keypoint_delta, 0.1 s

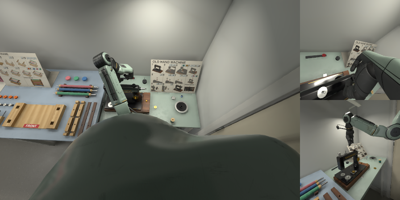R -174 685 525, -6 99 -10, 75 12 65, 15, tips 22 32 129, 23 80 130, 8 52 89, -13 49 79. Base. Camera 982, 0 89 47, 100 0 0

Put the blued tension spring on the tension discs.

R560515505493498493501500497t500500500i500500500m500500500r500500500 B500500500
